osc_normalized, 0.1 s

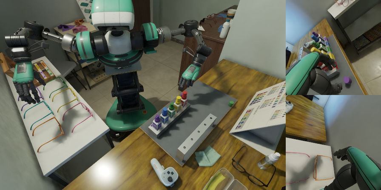R 444 -398 277, 0 0 -100, 100 0 0, 96, tips 15 -12 123, 21 106 124, 4 106 125, -13 107 122, -28 104 102. L 416 341 116, -1 0 -100, -55 83 1, 46, tips 15 -16 125, 23 -78 126, 6 -77 126, -10 -40 65, -22 -39 59. Base. Camera 1017 -14 706, -70 11 -70, 21 98 -5

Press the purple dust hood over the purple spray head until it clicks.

[0.000, 0.000, 0.000, 0.000, 0.000, 0.000, -1.00, 0.000, 0.000, 0.000, 0.000, 0.000, 0.000, 0.000, 0.000, 0.000, 0.000, 0.000, 0.000, 0.000, 0.000, 0.000, -0.007, 0.001, -0.064, 0.001, 0.010, -0.025, 0.04, 0.000, 0.000, 0.000, 0.000, 0.000, 0.000, 0.000, 0.000, 0.000, 0.000, 0.000, 0.000, 0.000, 0.000, 0.000, 0.000, 0.000, 0.000]
